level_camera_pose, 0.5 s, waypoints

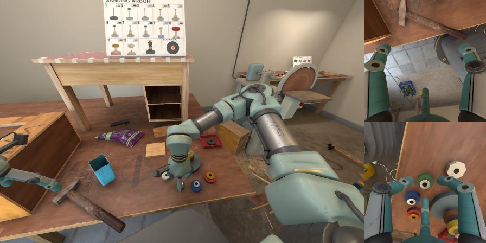R -10 492 294, 0 100 0, -3 0 100, 56, tips 0 -36 146, 31 18 147, -32 18 146. L -401 315 135, 0 100 0, 91 0 42, 142, tips 0 82 147, 71 -41 147, -71 -41 147. Base. Head -25 33. Camera 1300, 0 55 84, 100 0 0
R497623324500600500497500600056t500500500i500500500m500500500 L400579284500600500591500542142t500500500i500500500m500500500 B500500500 E500500

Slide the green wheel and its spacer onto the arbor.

R498631324500600500497500600033t500512500i489494500m510494500
